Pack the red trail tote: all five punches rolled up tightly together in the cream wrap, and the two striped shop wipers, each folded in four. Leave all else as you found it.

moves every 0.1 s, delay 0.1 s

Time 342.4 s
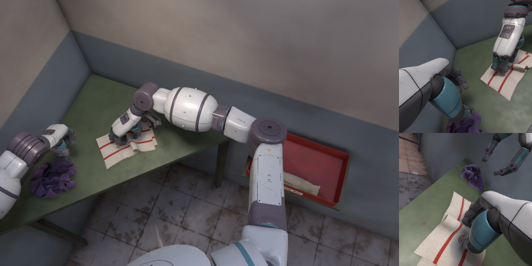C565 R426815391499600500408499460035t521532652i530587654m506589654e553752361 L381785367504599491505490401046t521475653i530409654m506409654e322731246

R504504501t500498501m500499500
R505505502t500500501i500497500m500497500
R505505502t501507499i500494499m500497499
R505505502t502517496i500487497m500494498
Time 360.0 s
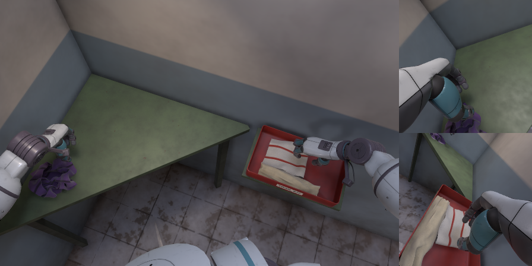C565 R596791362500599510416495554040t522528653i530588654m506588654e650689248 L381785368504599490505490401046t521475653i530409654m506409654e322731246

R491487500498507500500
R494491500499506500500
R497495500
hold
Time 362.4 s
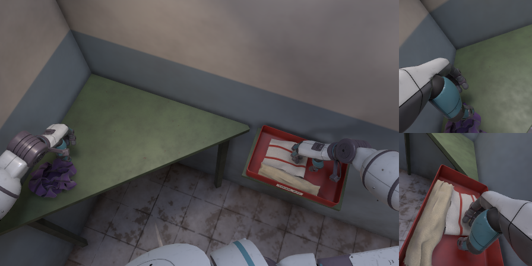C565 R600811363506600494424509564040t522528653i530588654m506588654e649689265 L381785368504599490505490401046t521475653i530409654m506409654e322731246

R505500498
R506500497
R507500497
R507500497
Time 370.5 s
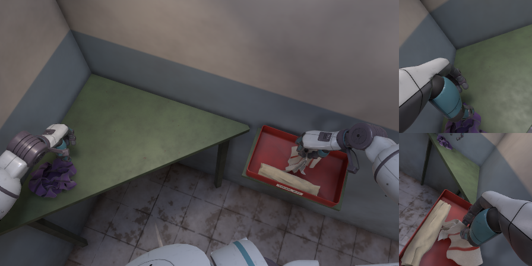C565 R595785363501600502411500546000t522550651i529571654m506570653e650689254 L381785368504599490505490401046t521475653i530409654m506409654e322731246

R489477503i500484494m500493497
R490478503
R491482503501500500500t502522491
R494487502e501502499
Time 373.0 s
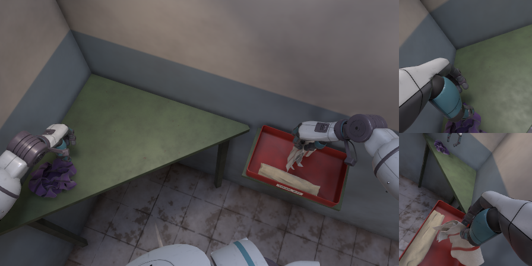C565 R589771365501600503411500546000t522550652i530571654m506570654e650687252 L381785368504599490505490401046t521475653i530409654m506409654e322731246

R481497501500502500500 L501499500501499497500
R470495502500503500500 L502498500502498495500
R462493502500504500500 L502497499502497494500
R457492502499504501500 L503497499502496493500
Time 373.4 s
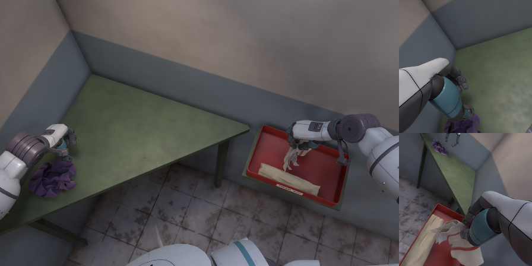C565 R582770365502600503412500548000t522550652i530571654m506570654e650686255 L381785368508599492507491401046t521475653i530409654m506409654e322731245

R457492502499504501500 L504497499503497493500
R458493503500505501500 L505498499503497493500
R458493503501505501500 L504497499503497493500
R457493502500504501500 L503497499502497493500
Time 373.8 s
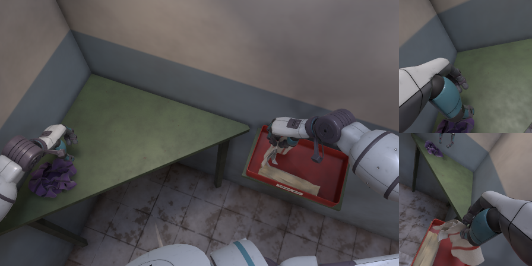C565 R565767366502600501416501554000t522550652i530571654m506570654e649684263 L383783367518598496511494401046t521475653i530409654m506409654e321733241

R457493502500504501500 L503497499502497493500
R458493503500505501500e498515528 L504498499502496492500e497499491
R458493503500505501500 L504498499503496492500e498500491
R458492502500504501500 L504497499503497493500
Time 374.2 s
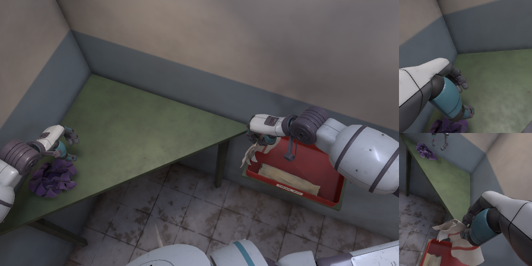C565 R547765367501600501420500559000t522550652i530571654m506570654e648687274 L385782367528596500515496401046t521475653i530409654m506409654e321734238

R458493502500504501500 L504498499502497493500
R457493502500505501500 L504497499502497493500
R458494503500505500500 L504498499503497493500
R458495505500505500500 L504498499503497493500
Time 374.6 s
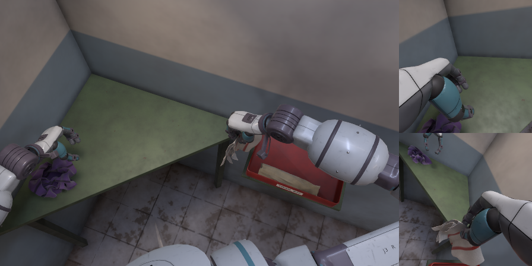C565 R529761368500600500424500565000t522550652i530571654m506570654e645698289 L387781367537593505519498402046t521475653i530409654m506409654e320735235

R458496506500504500500 L504498499503497493500
R457496507500505501500 L504498499502496493500
R458497507500505500500 L503498499502496493500
R458497507501505500500e466541548 L504498499503497493500
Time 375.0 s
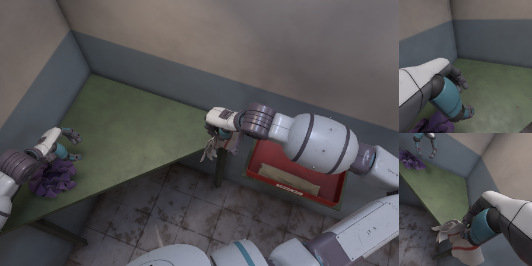C565 R512760370500600499428500570000t522550652i530571654m506570654e637716309 L389780367546588510524499403046t521475653i530409654m506409654e320736231

R457497507501504500500e461536547 L504498499503497493500
R457497507501505500500e458532545 L504498498502497492500
R458497507500505500500e456529542 L503496499502497492500
R458498508500505500500e454525540 L504499499503497493500
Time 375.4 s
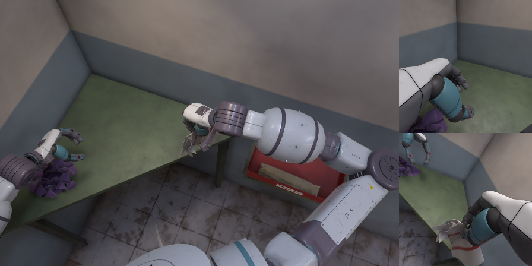C565 R494758373500600500433500575000t522550652i530571654m506570654e622732328 L391778367554583516528500404046t521475653i530409654m506409654e319738228

R458498508501505500500e453521537 L504499499503497493500
R458497507501505500500e452517534 L504498499502497493500
R458497507501504500500e451513531 L504497499502497493500
R457497507500504500500e451511529 L505498498503496493500
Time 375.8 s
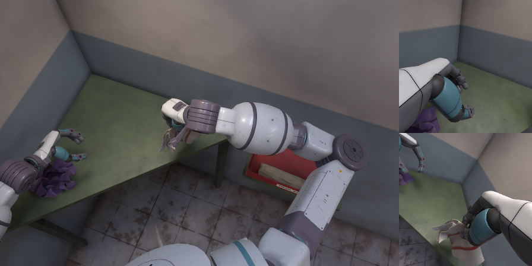C565 R477757376500600500439500579000t522550652i530571654m506570654e602741343 L393777367561576521532500405046t521475653i530409654m506409654e319740225

R458498507500505500500 L505498498503496493500
R458497507501505500500 L504498499503497493500
R459498506501505500500 L503499499502497493500
R466497506501504500500 L503499499502497494500
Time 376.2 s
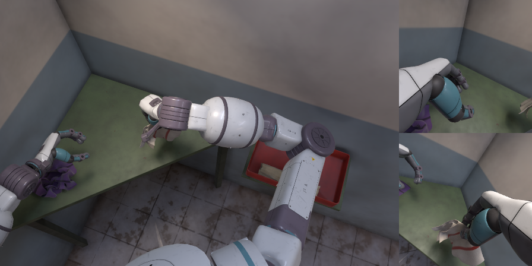C565 R457756379500600499445500584000t522550652i530571654m506570654e577746357 L396776366568568527537500407046t521475653i530409654m506409654e319742222

R476498504501503500500 L503499499502498496500
R488499502 L502499500501499498500
hold
hold
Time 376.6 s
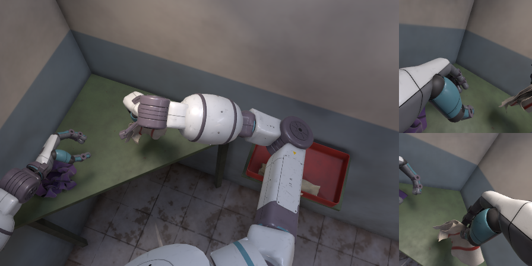C565 R448755380500600500448500586000t522550652i530571654m506570654e569746359 L396775366570564530539500408046t521475653i530409654m506409654e320743221

hold
R500500500
hold
hold
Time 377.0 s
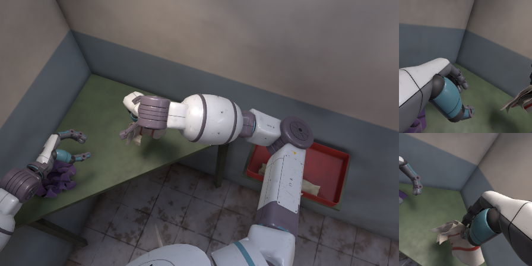C565 R448755380500600500448500586000t522550652i530571654m506570654e570746359 L396775366570564530540500408046t521475653i530409654m506409654e320743221

hold
hold
hold
hold
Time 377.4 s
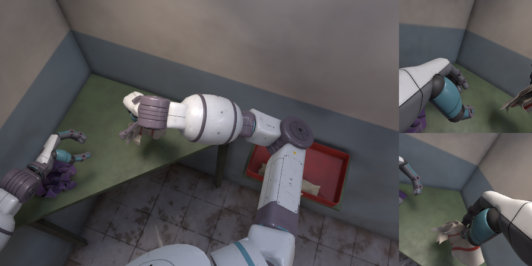C565 R448755380500600500448500586000t522550652i530571654m506570654e570746359 L396775366570564530540500408046t521475653i530409654m506409654e320743221

hold
hold
hold
hold
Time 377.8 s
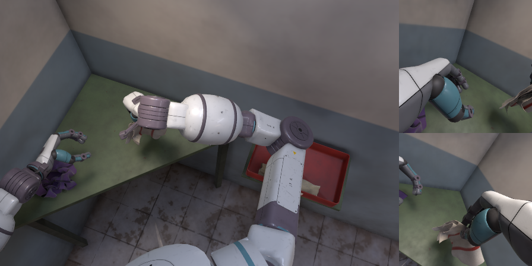C565 R448755380500600500448500586000t522550652i530571654m506570654e570746359 L396775366570564530540500408046t521475653i530409654m506409654e320743221

hold
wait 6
L505501500t500497500i500501500m500502500
L511502501t500494500i500504500m500505500
L518505502
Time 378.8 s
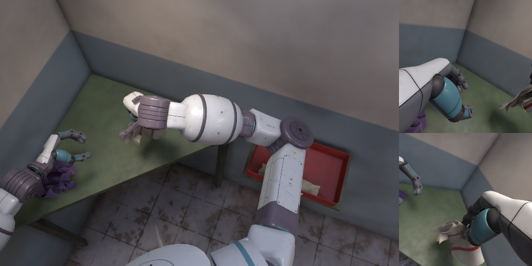C565 R448755380500600500448500586000t522550652i530571654m506570654e570746359 L397775366570564530540500408045t521475653i530409654m506409654e320744221

L522506503t500496500i500504500m500505500e504508511
L524507503t500497500i500504500m500504500
L524506503t500501500i500500501m499500500
L525507502t500495499i500503500m500502500
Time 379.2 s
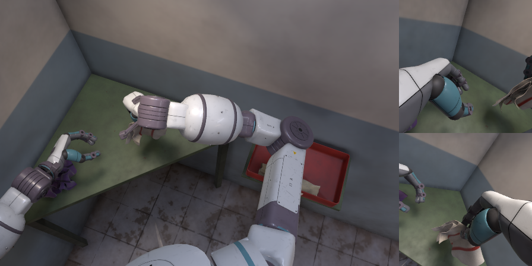C565 R448755380500600500448500586000t522550652i530571654m506570654e570746359 L405778367570564530540500408033t522469653i530415654m506416654e321747225

L524506502t500499500i500501500m500501500
L524506503t500497500i500503500
L524507503t500492499i500506499m500503499
L525506504t500501500i500501500m499500500e508513515
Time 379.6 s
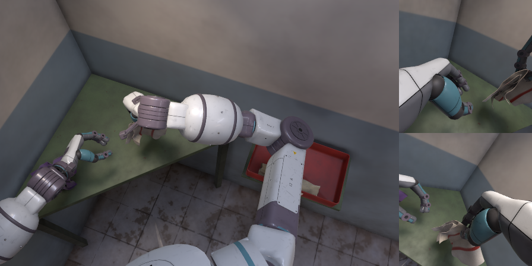C565 R448755380500600500448500586000t522550652i530571654m506570654e570746359 L415780368570564530540500408030t522466653i530416655m506417654e325754231

L524506505m500499500e508512516
L523505507
L522505508
L518503508i500499500
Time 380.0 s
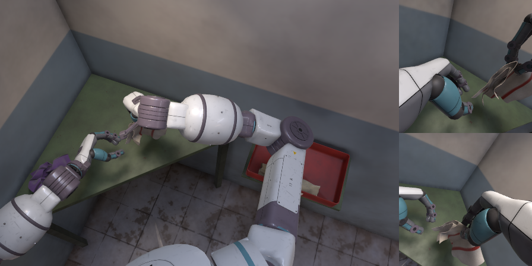C565 R448755380500600500448500586000t522550652i530571654m506570654e570746359 L425783371570564530540500408029t522467653i530418655m506417654e328759237

L514503506
L507502503
hold
hold
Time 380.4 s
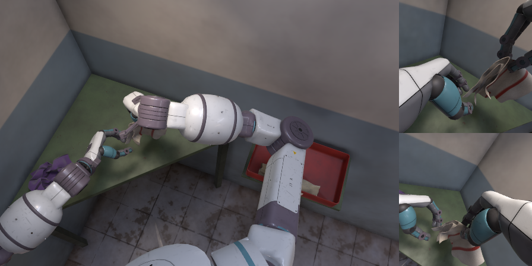C565 R448755380500600500448500586000t522550652i530571654m506570654e570746359 L431784373570564530540500408030t522467653i530417655m506416654e331763242

L501501502t500499500i500502500m500501500
L502502505t500496500i500505500m500505500
hold
Lt500496500i500505500m500505500
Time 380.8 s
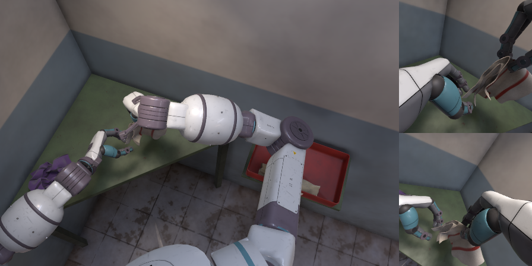C565 R448755380500600500448500586000t522550652i530571654m506570654e570746359 L432785374570564530540500408025t522465653i530420655m506419654e332764243

Lt500497500i500505500m500505500
Lt500497500i500505500m500505500
L500500500t500497500i500505500m500505500
Lt500497500i500505500m500505500
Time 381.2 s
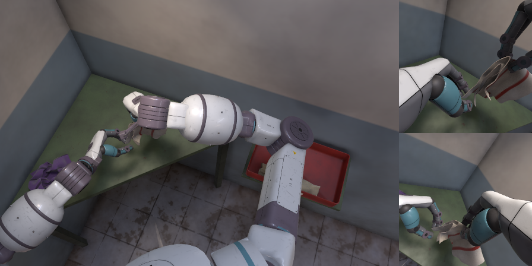C565 R448755380500600500448500586000t522550652i530571654m506570654e570746359 L432785374570564530540500408015t522461653i530426655m506426654e332764243

Lt499497500i500506500m500505500
Lt499496500i500506500m500505500
Lt500496500i500506500m500505500
Lt500496500i500505500m500505500
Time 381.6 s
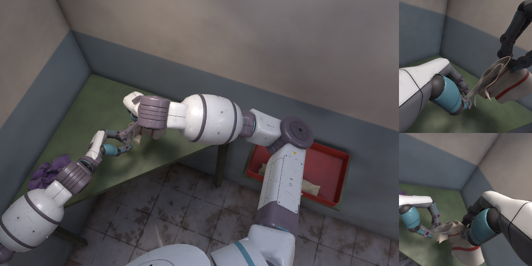C565 R448755380500600500448500586000t522550652i530571654m506570654e570746359 L432785374570564530540500408002t521456653i530434655m506433655e332764243

Lt500496500i500506499m500505500
Lt500496500m500505500
Lt500495500
Lt500494500
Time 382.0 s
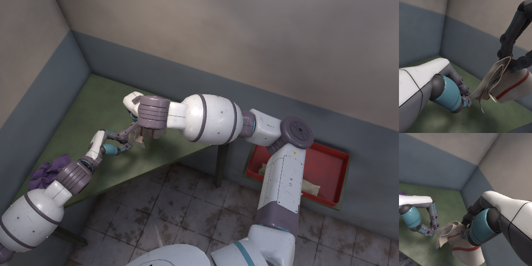C565 R448755380500600500448500586000t522550652i530571654m506570654e570746359 L432785374570564530540500408000t521454654i530437655m506438655e332764243

Lt500493500
Lt501491498i499507498m500503499
Lt503481493i499514495m500506497
Lt504472488i499520491m501509495
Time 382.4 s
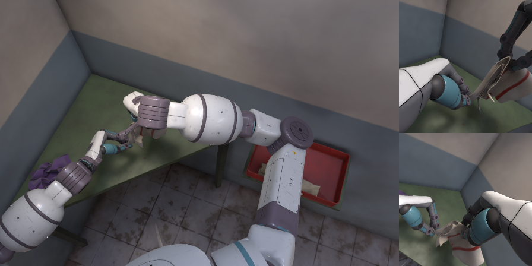C565 R448755380500600500448500586000t522550652i530571654m506570654e570746359 L432785374570564530540500408000t521452654i530436655m506440654e332764243

Lt504471488i498521491
Li500521491
Rt502519492i499486494m500494497
R502499501t501504497i500497498m500503499 Lt504472488
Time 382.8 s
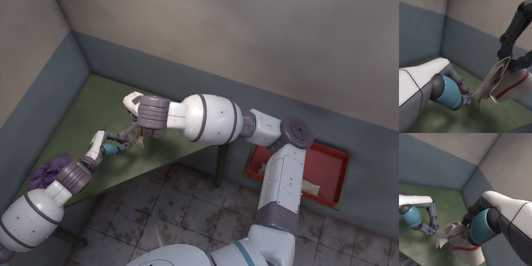C565 R448755380500600500448500586000t522550652i530571654m506570654e570746359 L432785374570564530540500408000t521451654i531438655m506442653e332764244

R503498502t500486501i500512500m500514501
R504497502t500478502i500518501m500515501
R504497501t499478502i500517501m500514501
R504498501t500489501i500508501
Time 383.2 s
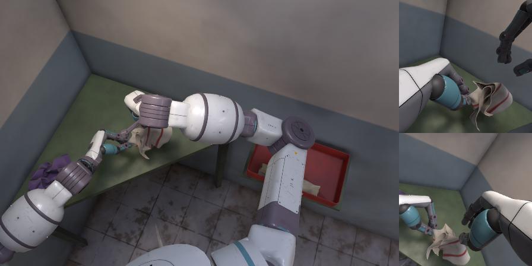C565 R450754381500600500448500586030t522534653i530584654m506584654e571746359 L432785374570564530540500408000t520450654i530438655m506442653e332764243

R504499502499500501500i500502500m500503500
R506499503498500502500
R510500503497501504500 L499498500
R515501504497501507500 L497493498500500501500
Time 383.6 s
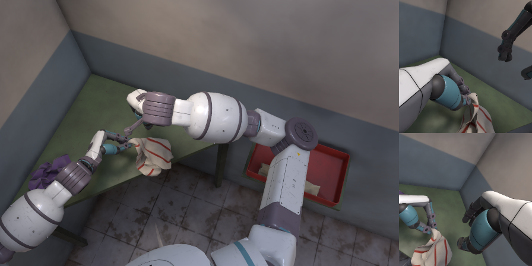C565 R452754382498600498448500586041t522527653i530589654m506589654e573746358 L432785374570564530540500408000t520450654i530438655m506442653e332764243

R517502505496502508500 L494487496
R518501505495502509500e530502485 L491481494499500502500e491482497
R517501505495502509500 L488477494499500503500e489478497
R517501505495501509500 L487475494499500503500
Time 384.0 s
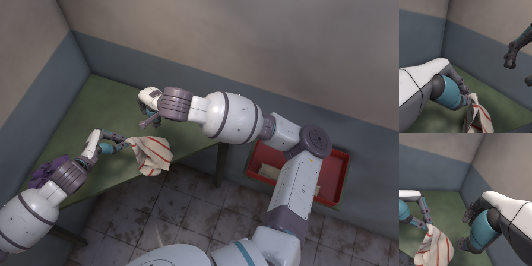C565 R458754383486599492451500587041t522527653i530589654m506589654e583747353 L429779373569566530540500408000t520450654i530438655m506442653e330760242

R517503505495501509500 L487477493498500502500
R517502506495502509500 L487476494498500502500
R517502505495502509500 L488475494499501503500
R517501505495501509500 L488476494499501503500
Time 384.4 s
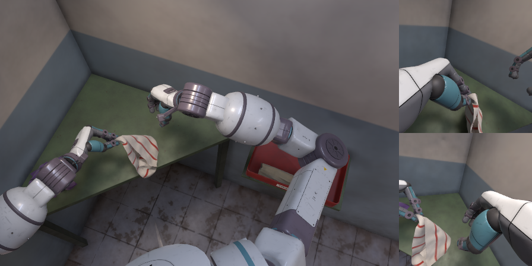C565 R464755385474595486453500588041t522527653i530589654m506589654e595749346 L423769370566569529540500408000t520450654i530438655m506442653e326752241

R516503504495501508500 L491475494499500502500
R513505503496502508500 L495473496498500503500e495480504
R508509501496502509500 L498472498498500503500e496480508
R503512498496502510500 L500471499498500503500e497481509
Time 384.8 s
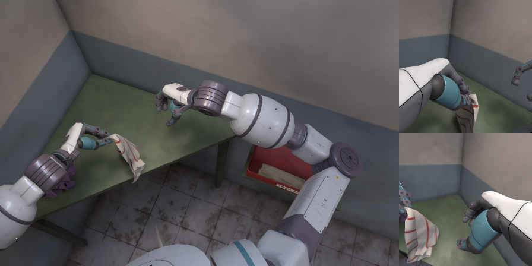C565 R470756387462591481455500589041t522527653i530589654m506589654e604749339 L420758368564572528540500408000t520450654i530438655m506442653e324745240

R500515497495502509500 L500473498498500503500
R498515496496502509500 L499471499499500503500
R497516496496502509500 L499473499499500503500
R497517496496502509500 L500472498499501503500
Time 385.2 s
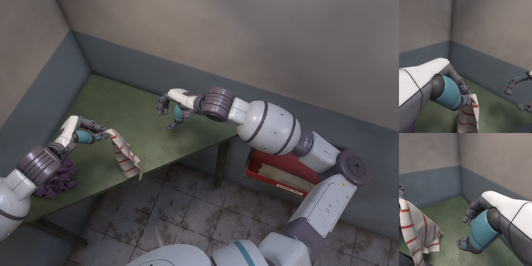C565 R469763385449582476457500590041t522527653i530589654m506589654e611753331 L420745367560575526540500408000t520450654i530438655m506442653e323736244

R498516496496502509500 L500472498498501503500
R498516496496502509500 L499472499498500503500e500481510
R498514496496501509500 L499471499499500503500e500480509
R499512497497501507500 L500471498499500503500e501481510
